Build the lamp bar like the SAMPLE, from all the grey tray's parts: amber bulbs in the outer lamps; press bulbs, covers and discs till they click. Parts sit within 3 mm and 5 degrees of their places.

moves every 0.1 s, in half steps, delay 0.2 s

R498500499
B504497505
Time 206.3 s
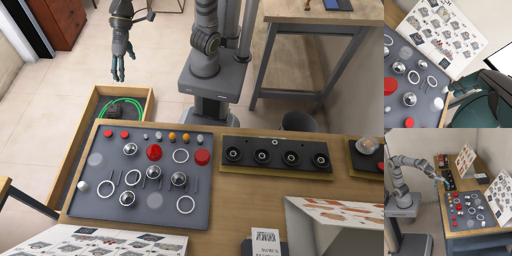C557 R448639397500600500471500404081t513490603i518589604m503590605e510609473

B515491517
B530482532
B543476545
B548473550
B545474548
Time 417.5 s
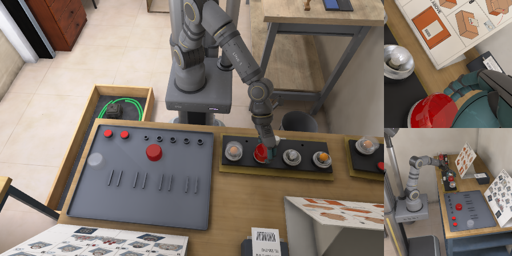C557 R557692352500600500521500402064t513501604i520577605m506577605e505613433

R376464487
R357480485
R351492484
R348498485500502500500
R346500484
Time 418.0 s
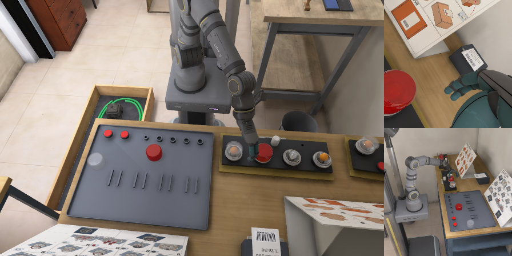C557 R539684350500600500520500402069t513499604i520580605m506580605e499610441

R346500486
R346498491500502500500
R346500495
R347500502502502501500
R349500507502502501500
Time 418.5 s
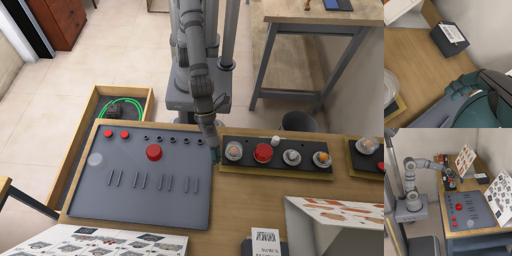C557 R510684348501600500519500402069t513499604i520580605m506580605e495609446

R350500519
R352500531499502502500
R356502546499502502500
R363512554
R383540554500502500500
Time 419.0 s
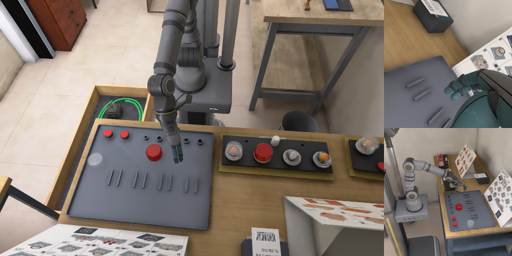C557 R481684351501600500517500401069t513499604i520580605m506580605e492609446

R408570546
R442584530
R468582516
R486558507
hold
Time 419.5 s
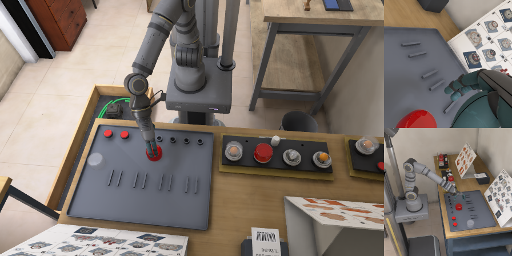C557 R462693359501600500516500401069t513499604i520580605m506580605e490610445

hold
hold
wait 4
R501500498
hold
hold
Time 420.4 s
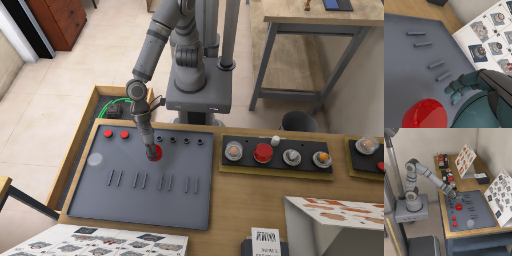C557 R461699360500600500516500401069t513499604i520580605m506580605e489610441

R501510498
R500522500t500504500i500497500m500497500
R500534500t500507500i500494500m500495500
R500540500m500495500
R500532500t500506500i500494500m500495500
Rt500506500i500494500m500495500
Rt500506500i500495500m500495500
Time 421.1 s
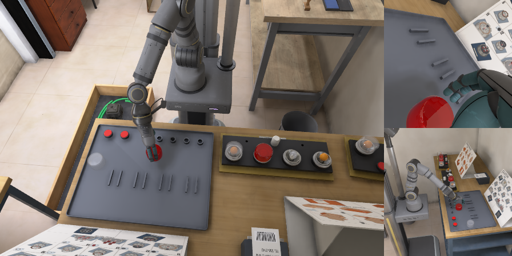C557 R461703360500600500516500401059t513504604i520575605m506576605e488611439

Rt500502500i500499500m500499500
Rt500507500i500497500m500498500
Rt501513499i499495500m500496499
Rt501516499i499493500m500494499
Ri499492500
R498496499t501515499i499491500m500492499
R498474499
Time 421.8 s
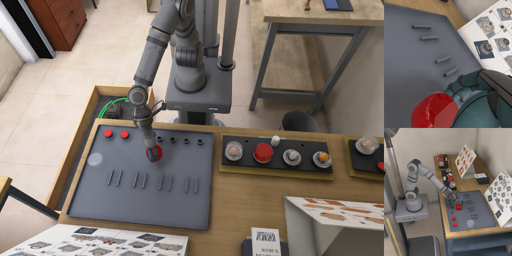C557 R462705360500600500516500401052t513508604i520572605m506573605e488611437

R501446498
R505406498
R515382496
R545384488
R581404478500498500500
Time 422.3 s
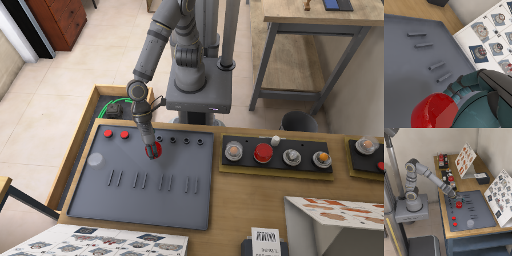C557 R462697360500600500516500401052t513508604i520572605m505572605e489610441

R614438469500496500500
R635466465500494500500
R645486468500492500500
R650496470500492500500
R652500476500492500500
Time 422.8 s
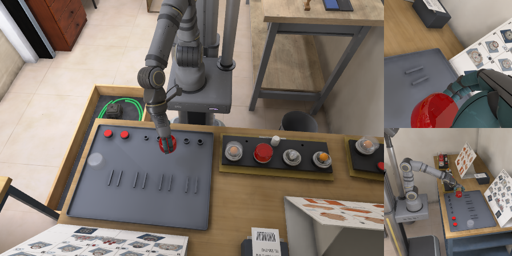C557 R479682355500600500518500402052t513508604i520572605m505572605e492609451

R652500480500492500500
R654500485
R654500490499494497500
R654500492499494497500
R653500493499492497500
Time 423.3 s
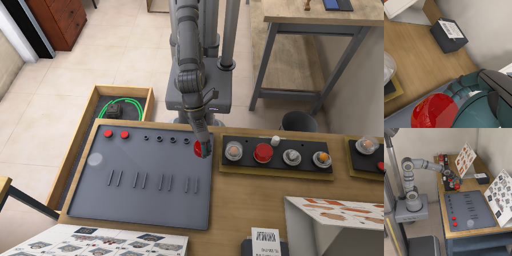C557 R508682351499600500523501403052t513508604i520572605m505572605e495609450

R655498494501492498500
R656498497500492500500
R656500497500494500500
R653500498498494499500
R653500498499494497500
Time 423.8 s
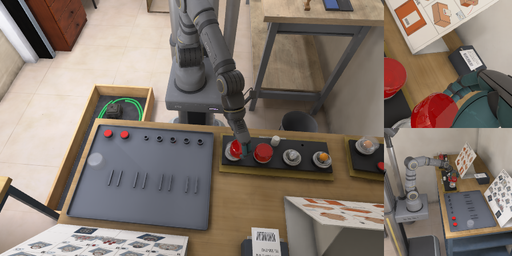C557 R538682350499600501528501404052t513508604i520572605m505572605e498610443

R653500498499494497500e553524443
R650502499501492498500
R644506498
R620516498498494499500
R591524498498496499500
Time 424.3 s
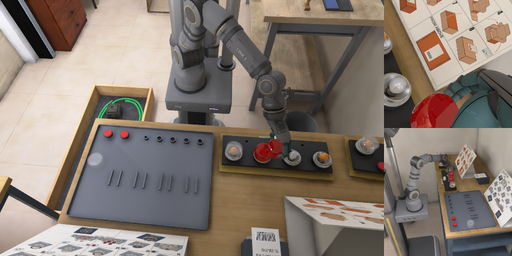C557 R568682349500600501532501405052t513508604i520572605m505572605e506613431

R555522501
R526514501
hold
hold
hold
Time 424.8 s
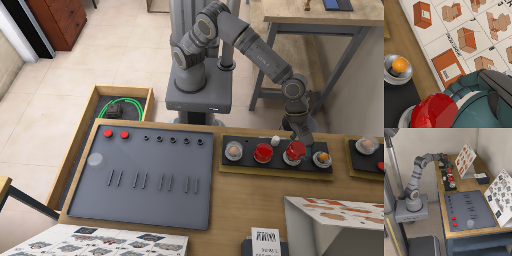C557 R583685349499600500534500406052t513508604i520572605m505572605e515619425

hold
hold
R496498498
R494498499
hold
R496498500
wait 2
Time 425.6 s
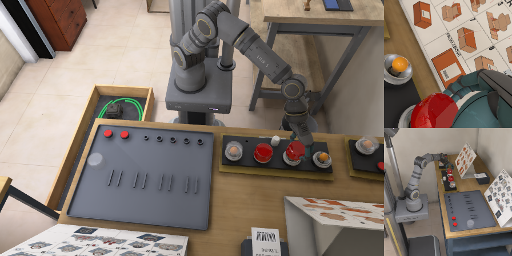C557 R582685349500600500534500406052t513508604i520572605m505572605e515619425

R498512499
R498526499
R498534499
R498534499
R498528499
R498526499
hold
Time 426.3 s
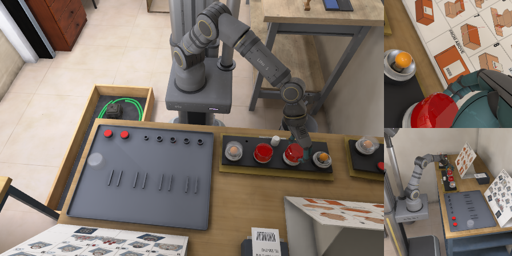C557 R582690349500600500534500406052t513508604i520572605m505572605e516619424

hold
hold
hold
R498504499t502528495i499486499m499488498
R498506499t504542487i499478496m499480495
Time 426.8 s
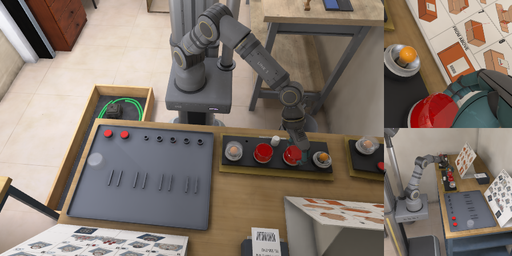C557 R582693349500600500534500406051t513508604i520571605m505571605e516620423

R498512499t505547483i498475495m499478494
R498516499t505548482i498475495m500477494
R498522499i498475495
R498530499
R498536499
R499542497
R499542497
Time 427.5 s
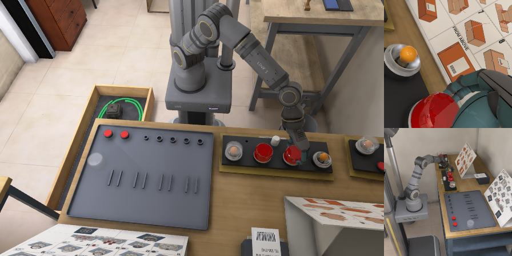C557 R582693349500600499534499406050t512509604i521571605m505571605e516620423

R499540497
hold
hold
R498526499
R498512499
R498500499
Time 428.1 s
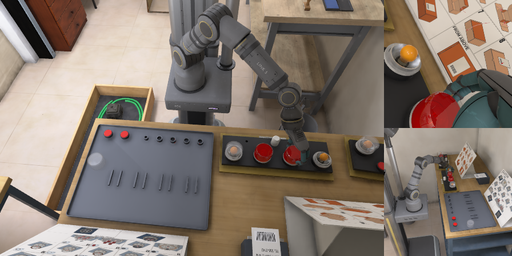C557 R582694349501600499534498406050t512508604i521570605m505570604e517620423

R498492499
R498490499
hold
hold
hold
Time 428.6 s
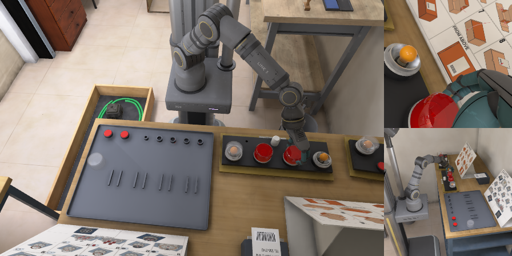C557 R582693349500600500534500406050t512508604i521570605m505570605e516620423

Rt504538490i498481497m500483496
Rt501514499i499494500m500494499
Rt500499500i500501500m500501500
Rt500499500i500501500m500501500
Rt500499500i500502500m500502500
Rt500499500i500502500m500502500
Rt500496499i500505500m500505500
Rt501493499i500509500m500509500
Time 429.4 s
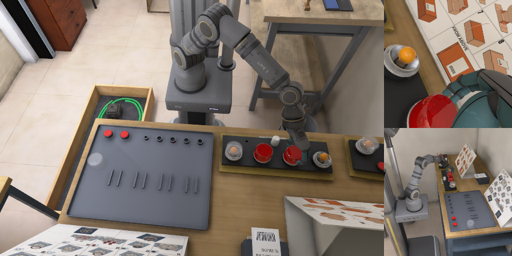C557 R582692349500600500534500406056t512504604i521572605m505572605e516620424

Rt501496500i499506500m500506500
Rt501499501i499501500m500502500
Rt500502501i499497500m500498500
hold
Ri500499500m500498500
hold
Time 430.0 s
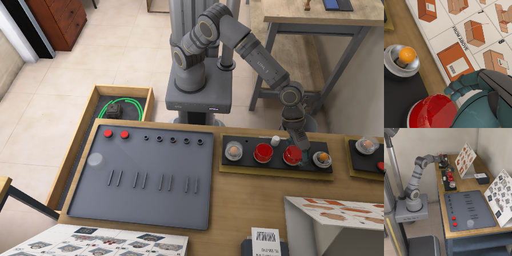C557 R582692349500600500534500406065t513500605i520578605m505579605e516620423

hold
R492474498
R481452498t500498500i500503500m500503500
R444440496
R405448496500502500500t500498500
R371466493500504500500
R352482491500506500500
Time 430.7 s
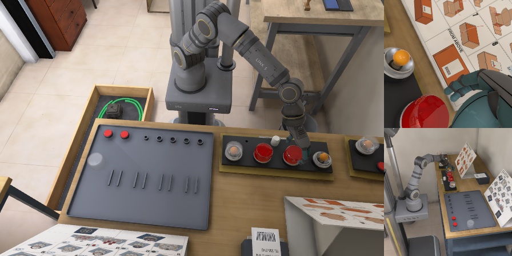C557 R580688349500600500534500406067t513500605i520579605m505579605e514618425

R345492492
R343498492502506501500
R343500492502506501500
R343500492
R343500492500506500500
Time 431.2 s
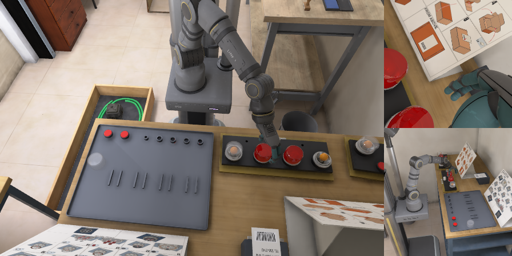C557 R554683348500600500532500405069t512499605i520580605m505580605e502612434

R343498492
R343498492500506500500
R344498494
R343500496500504500500
R342500498500504500500
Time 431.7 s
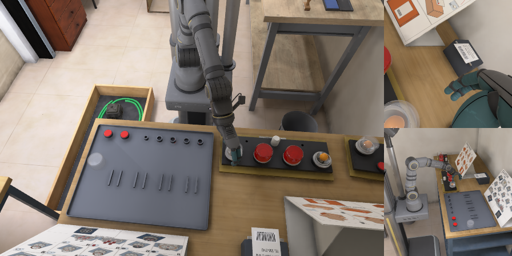C557 R524683346500600500528500404069t513499605i520580605m505580605e496610442

R343500500500504500500
R343500500500506500500
R344500503
R344500505499506502500
R343500507
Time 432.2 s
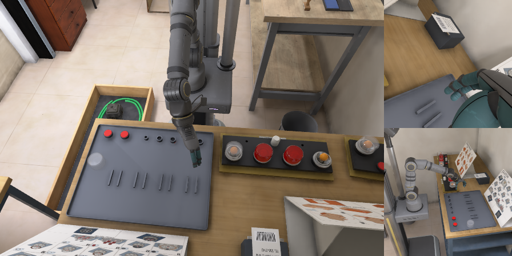C557 R495683346501600500525500403069t513499605i520580605m505580605e493610443

R345498508499506502500
R344500509
R345500512500506500500
R344500514
R344500514500506500500
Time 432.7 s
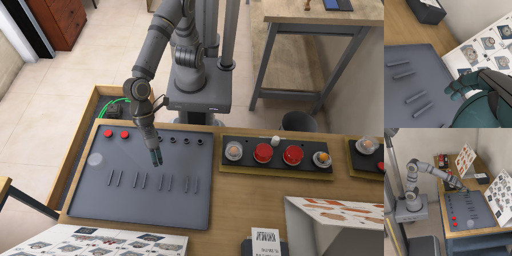C557 R465683347500600500522500402069t513499605i520580605m505580605e488611438

R344500514
R344502514502506501500
R346504513
R350512515500506500500
R369538512
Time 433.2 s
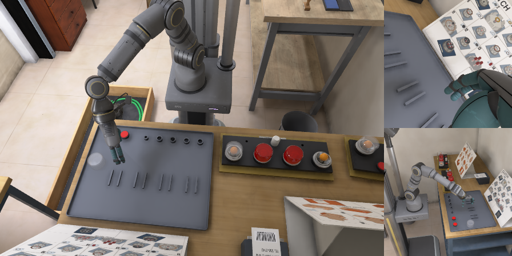C557 R435683350501600500519500402069t513499605i520580605m505580605e478615430

R392568510499504502500
R429586507
R463584503
R487558500
R498532499
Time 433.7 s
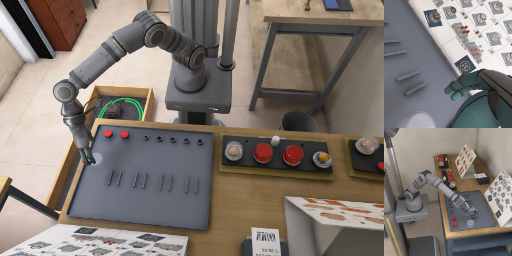C557 R411691352501600500516500401069t513499605i520580605m505580605e464625422

R500512500
hold
hold
hold
hold
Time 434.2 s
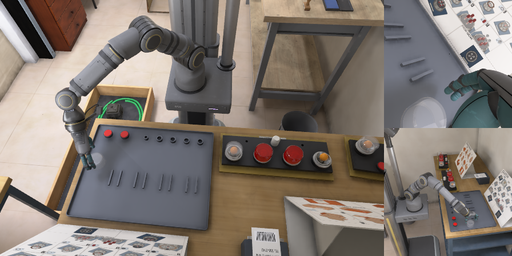C557 R409699352500600500516500401069t513499605i520580605m505580605e462627421

hold
hold
R503500499
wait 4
R502510501
R503522499t500502500i500497500m500497500
R503534499t500504500i500495500m500495500
R501540498i500495500m500495500
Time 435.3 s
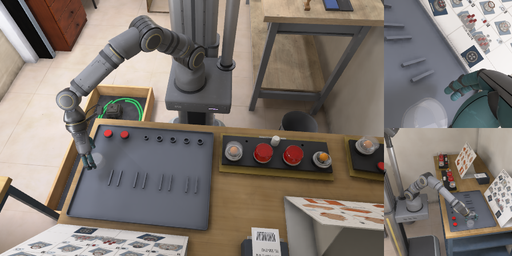C557 R410699352500600500516500401069t513499605i520580605m505580605e462627421

R500532500t500503500i500495500m500495500
Rt500503500i500495500m500495500
Rt500503500i500495500m500495500
Rt500504500i500495500m500495500
Rt500499500i500495500m500495500
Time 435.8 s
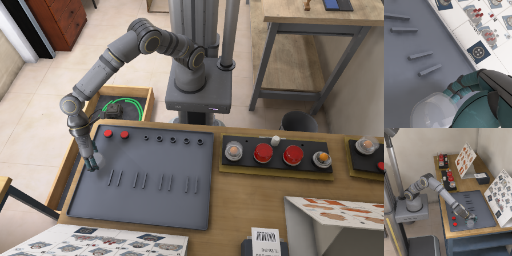C557 R410705352500600500516500401056t513504605i520572605m505572605e461628420

Rt500502500i500499500m500499500
Rt500509500i500498500m500498499
Rt501516500i500496500m500496499
R500494500i499495500m500495499
R500472500t501514499i499493499m500493499
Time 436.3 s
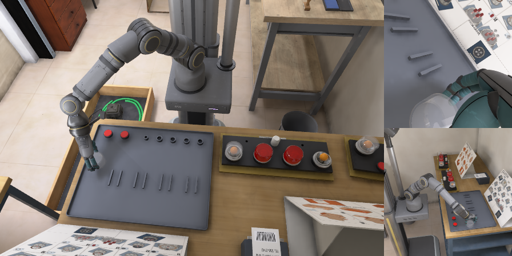C557 R410705352500600500516500401053t513504605i520570605m505570605e461628420

R501442498i499492499m500492499
R507404499
R518380499
R552384497500498500500
R589406497500496500500
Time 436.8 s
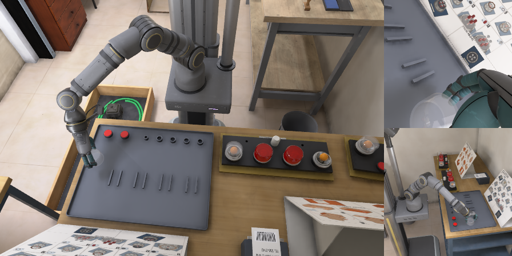C557 R410696352500600500516500401052t513505605i520569605m505570605e463627421

R625440496500494500500
R645468496500494500500
R654488496501492498500
R656498495501492498500
R658500496501492498500
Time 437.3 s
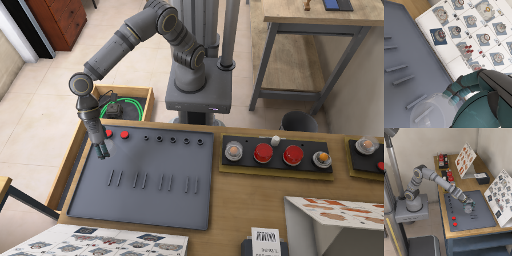C557 R429682351500600500519500402052t513505605i520569605m505570605e474617428

R658500496501492498500
R658500496
R656500495500492500500
R656500495500492500500
R656498495500492500500
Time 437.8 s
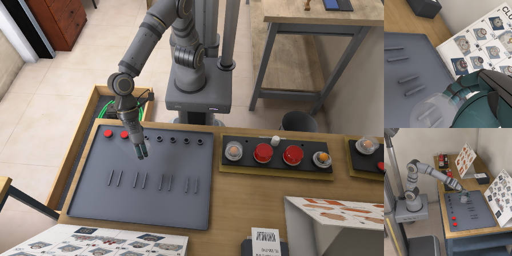C557 R460682350500600500523500403052t513505605i520569605m505570605e487611439

R656500495501492498500
R656500495
R656500495501494498500
R656498495500492500500
R658498496500492500500
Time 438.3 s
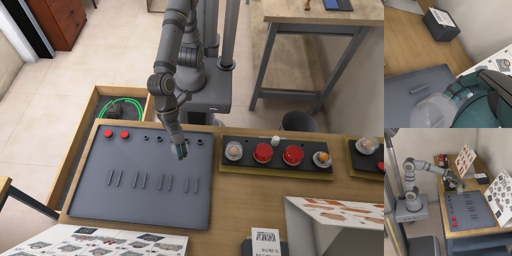C557 R490682349500600500528500404052t513505605i520569605m505570605e493609446

R658498496500492500500
R656500495498494499500
R656500495499494497500t499514499i500494500
R656500495499492497500
R656500495501492498500
